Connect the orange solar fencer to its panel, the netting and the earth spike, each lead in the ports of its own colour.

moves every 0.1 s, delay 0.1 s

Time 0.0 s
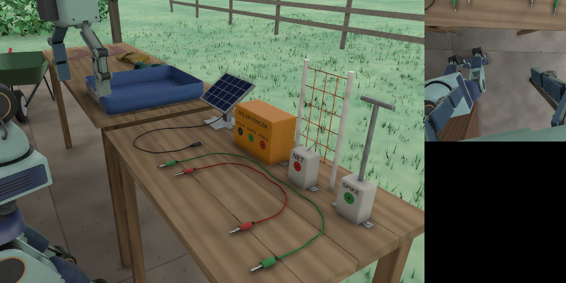C526 R437552415500600500573500432138e350486426

hold
B500499499
B499496497
B499491495
B498486492
B498482489
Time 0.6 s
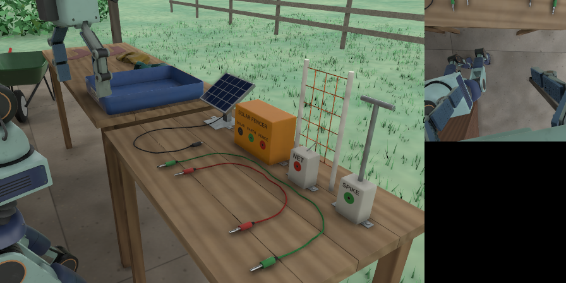C526 R439552412501600500572500431138e352487424

B497479486
B496475484
B496472483
B495469481
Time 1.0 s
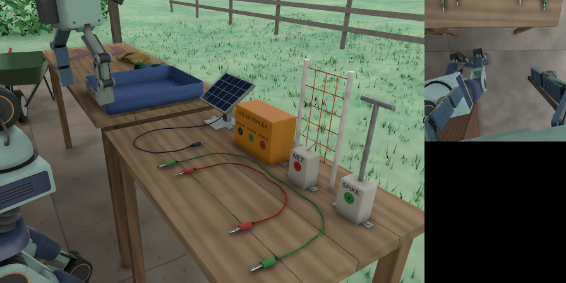C526 R443552401501600500569500428138e358487416

B495466479
B495464478
B495464477
B494463476
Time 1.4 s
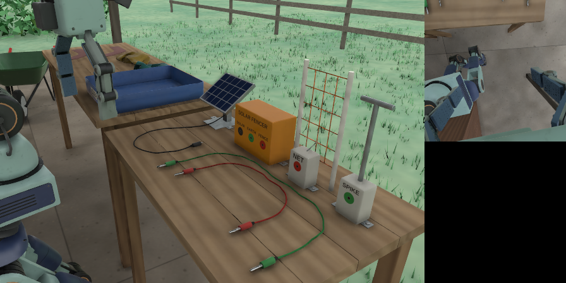C526 R450552384501600500565500424138e365487404

B494462477
B494462477
B494462476
B494464477
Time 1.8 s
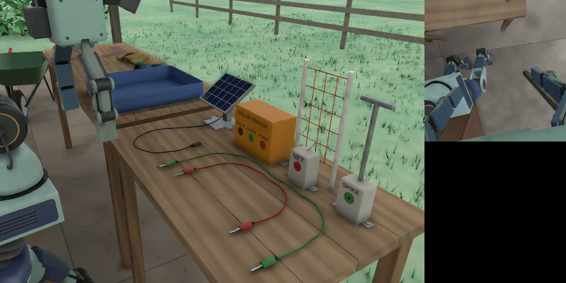C526 R455552364501600500559500419138e373487390

B495466479
B496469481
B496471481
B496474483
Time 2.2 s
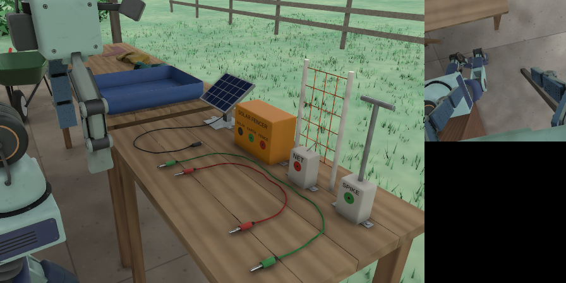C526 R459552347501600500554500416138e378486379

B496477486
B497481488
B498485491
B499489493
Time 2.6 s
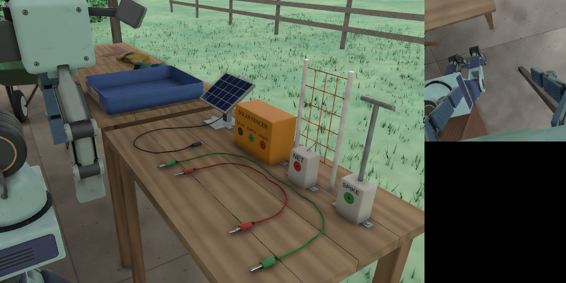C526 R461552336501600500550500413138e381486371

B499494496
hold
hold
hold
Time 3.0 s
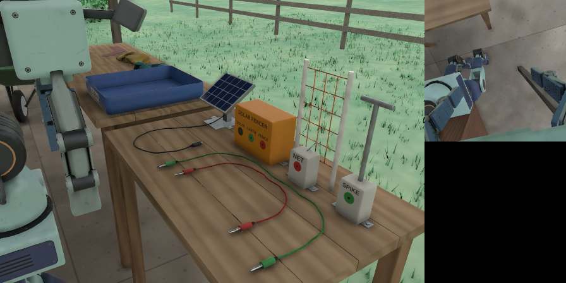C526 R461552333501600500549500413138e381486370

hold
hold
R501501511500500500460
R503503525500500500460
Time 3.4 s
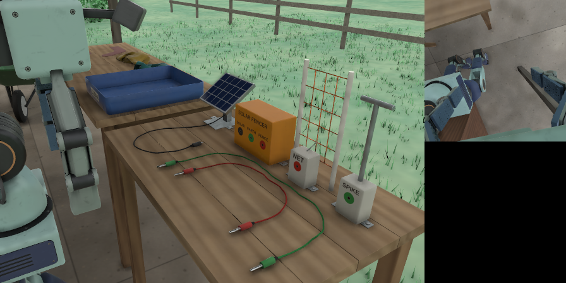C526 R461552335501600500549500413137e381487370

R505506542501500499460
R506507555501499499460
R506509562501499499460
R506510563502499498460
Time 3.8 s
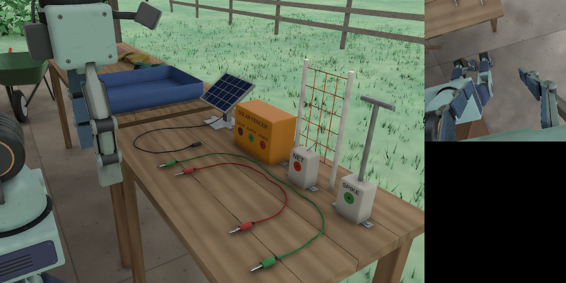C526 R463555353502600500550499413093e377488370

R506511564502499498460
R505511565503500498470
R504513564503500498500
R504515563503499498500
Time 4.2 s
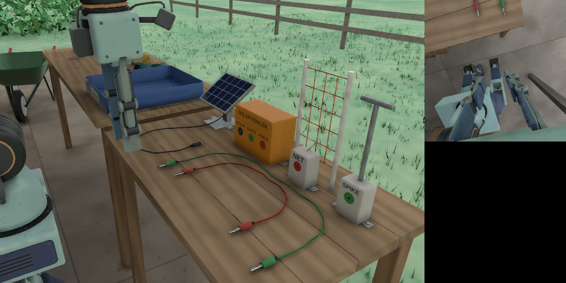C526 R466560384505600502550499414042e376488371

R503517563503499497500
R502519563503499497500e515496499
R502521562503499497500e520495499
R502523560503499497500e525494503
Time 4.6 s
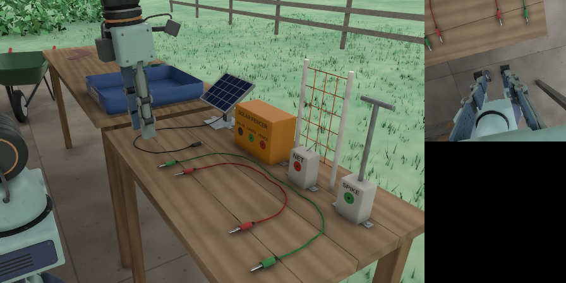C526 R468568410509599504552499414042e383486372

R503525561503499497500e528494510
R503526560503499497500e531493517
R505525560503499497500e531494525
R506525561503498497500
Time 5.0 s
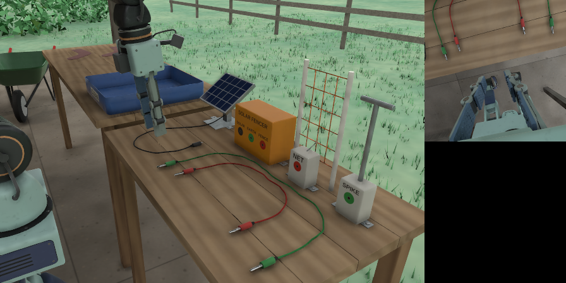C526 R470579436513599507552499415042e396483380

R507525561503499497500
R508525560503499498500
R509524560503499498500
R509524561503499497500
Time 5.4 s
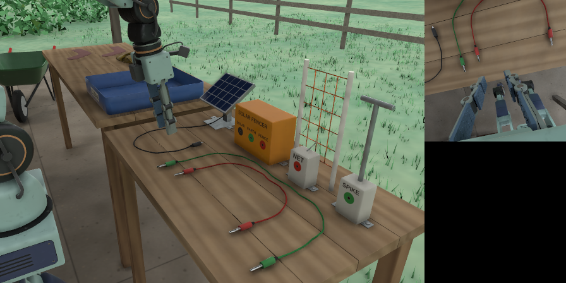C526 R473589462516598509554499416042e409482397

R510524560503499497500
R511524560503499497500
R513524561503499498500
R513524561503499498500
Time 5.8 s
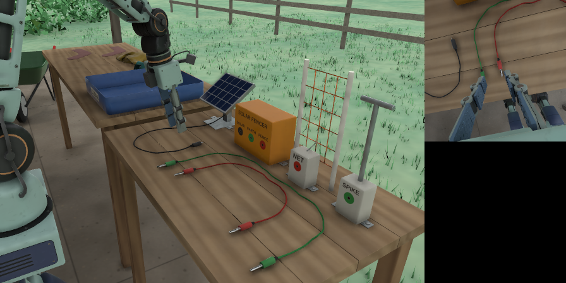C526 R477599488519597512555499416042e421488417

R514524559502499498500
R515525558502499498500
R516529558
R516533552
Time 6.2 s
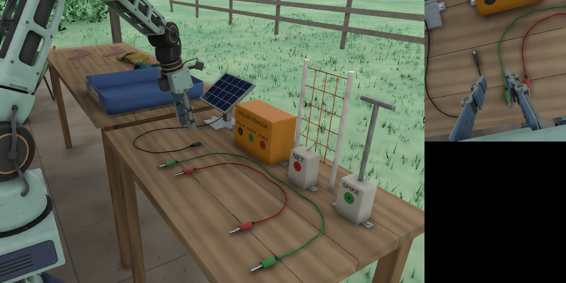C526 R483610513521597513555500417042e430501438

R512535540
R509534527
R506526514
R504518505
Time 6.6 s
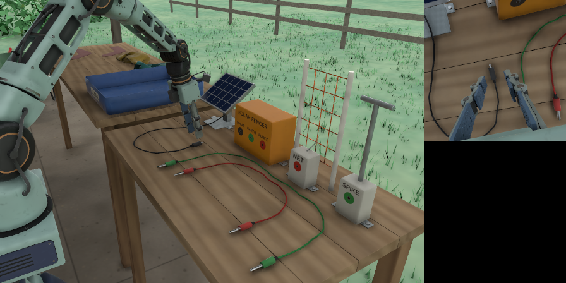C526 R487623525521597513556500417042e435513450

R502508501
R500503500501500499500
R500500500
hold
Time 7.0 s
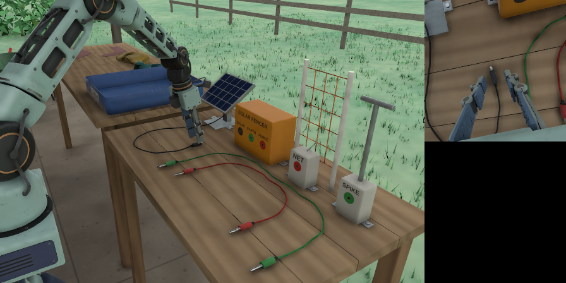C526 R487626526522596515556500417042e435514450

hold
hold
R498505501500500500489
R496510503500501499500
R496513503
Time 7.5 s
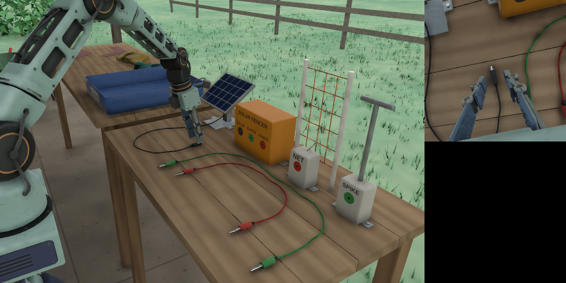C526 R487628526522596515555500417031e434515452

R498512501
R500511500
R499509500
R499505500
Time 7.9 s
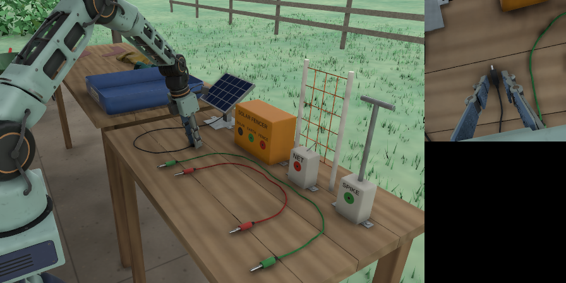C526 R486632527523596514555500416031e434517453

R500502500
hold
hold
R500501500500500500490
R500501500500500500490
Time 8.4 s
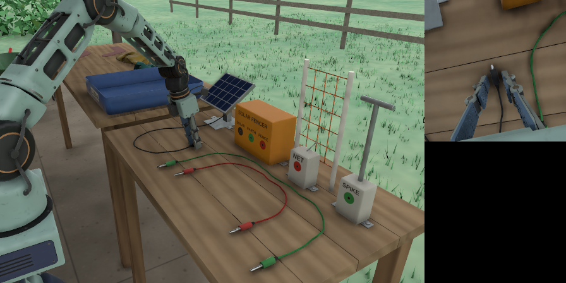C526 R486633527523596515555500416031e435517453

R500501500500500500490
R500501500500500500477
hold
hold
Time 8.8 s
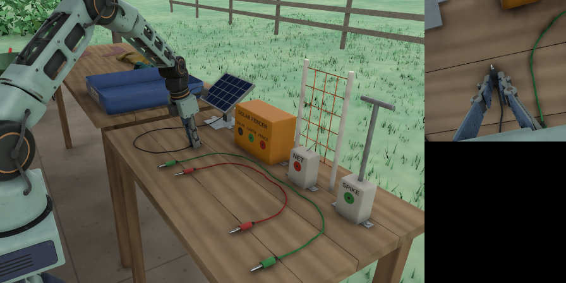C526 R486633527523596515555500416014e435517454

hold
hold
R501496500
R503488499
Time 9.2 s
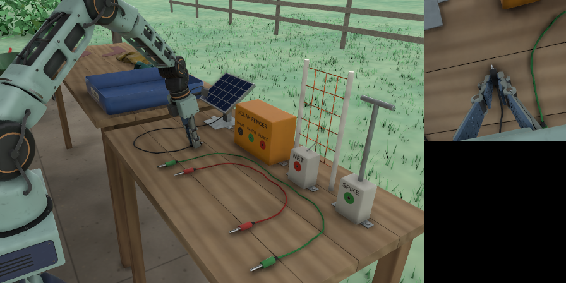C526 R486632527523596514555500416013e435517453

R512478496
R526471490500501500500
R539474486500502500500
R546482485500504500500
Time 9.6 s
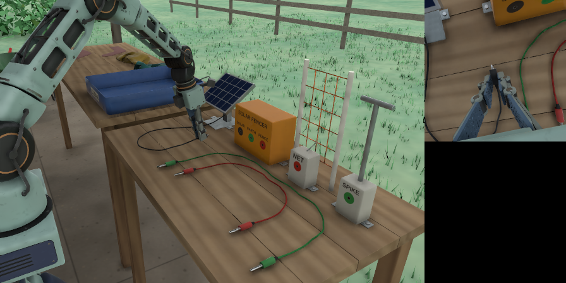C526 R496622523523596514554499416013e438514448

R545492489500504500500
R541498494
R531500499500501500500
R519501502
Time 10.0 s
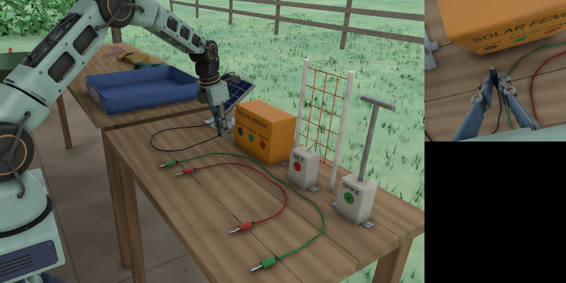C526 R513620519523596513551500414013e447519447

R510501503
R503500502500500499500
hold
hold
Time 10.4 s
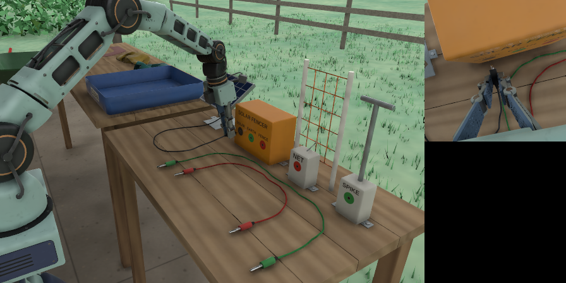C526 R516620520524596513550499414013e448521448

hold
R502500500
R503500502
R504500503
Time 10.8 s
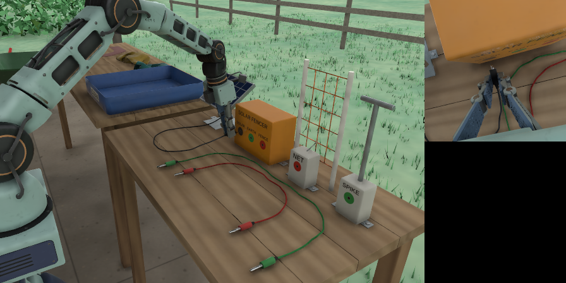C526 R516620520524596513550499414013e449521448

R505500504
R505500503
R505500503
R505500503
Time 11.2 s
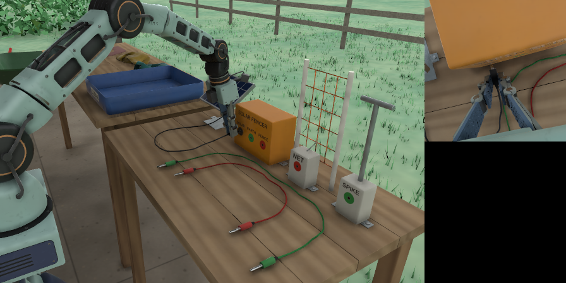C526 R518620522524596513550499414013e450524449

R505500503
R506500503
R507500504501500499500
R508501504
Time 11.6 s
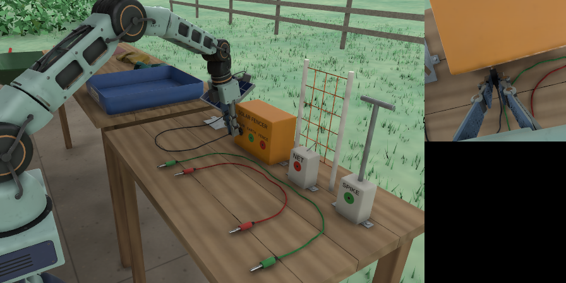C526 R519619522523596512550499414013e451526450

R509501505
R511501506
R513501507
R513501507
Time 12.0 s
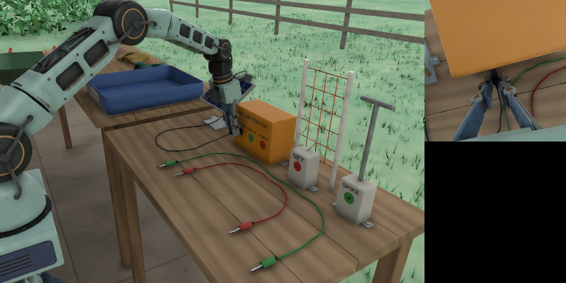C526 R521619523523597512550499414013e452528450

hold
hold
R505501502
R500501499
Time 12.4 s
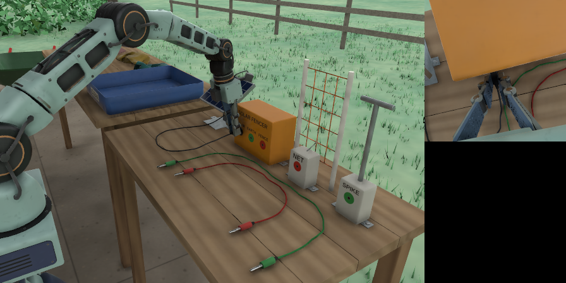C526 R521619523523597512550499414013e452527450

R499500499
R499500499
hold
hold
R499500499500500500528
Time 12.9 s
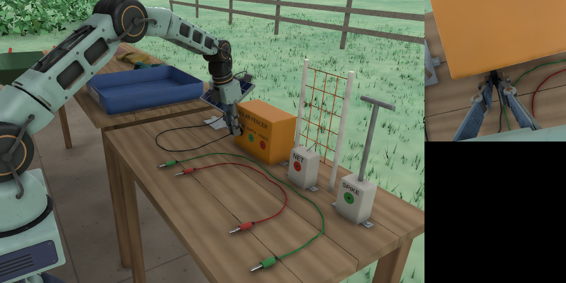C526 R521620523524596514551499414013e451526450

hold
hold
hold
hold
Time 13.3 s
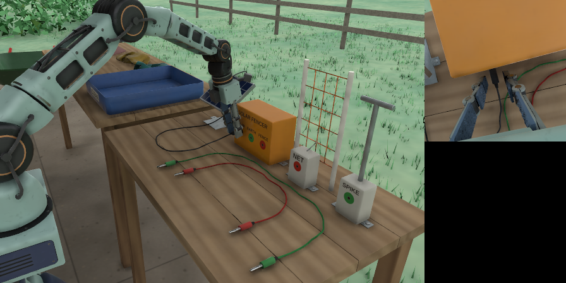C526 R520620523524596514551499414042e451525449

hold
R498495499
R493485496
R485476492500489500500
R477473487500472500500
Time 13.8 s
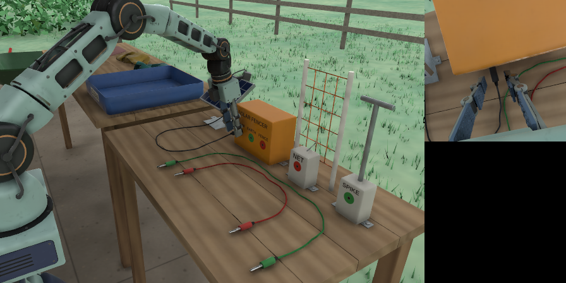C526 R518616522524596514552499415042e449520446

R474478482500458501500
R473487482500453501500
R473495483500450501500
R474499485501449501500
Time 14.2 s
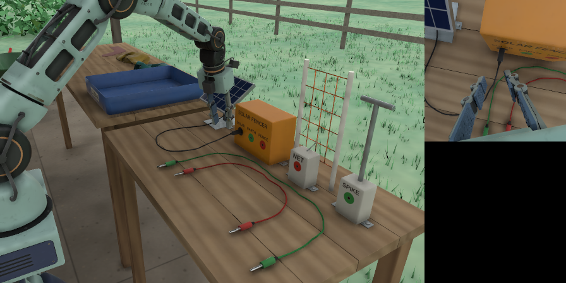C526 R507608514512596524592499460042e452509430

R476501485501449501500
R478501486500450501500
R478501487500449501500
R478501488500449501500
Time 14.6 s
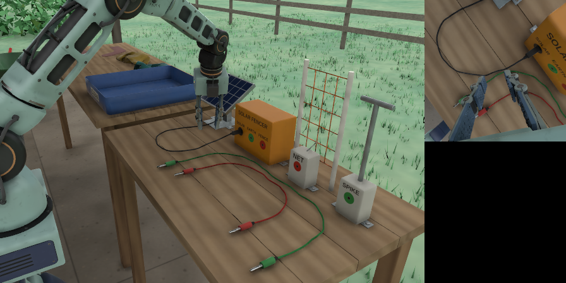C526 R498609509495597526597499525042e458509423

R478501487500449500500
R477501487500449500500
R476502487500450500500
R474502486501450500500
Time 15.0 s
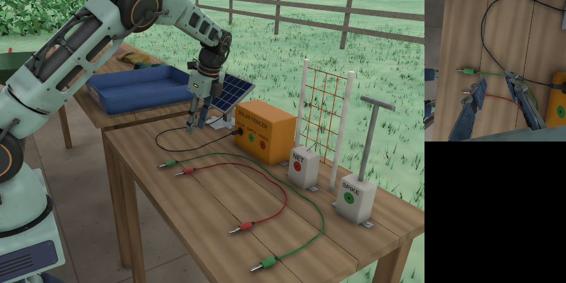C526 R487609503478597511545500589042e465515421

R472504485501450500500
R470507484500452500500
R472515486500458500500
R480525489500471500500
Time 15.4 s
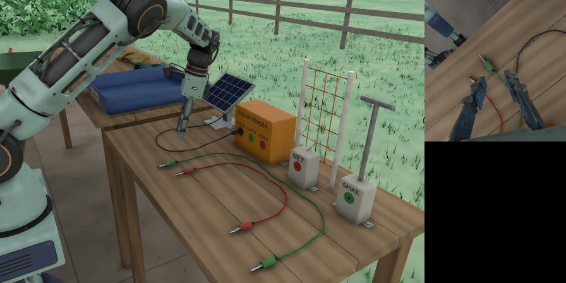C526 R475612496476597493474500597042e465516422

R489528493500484500500
R495523498
R498514500500499500500
R500505500
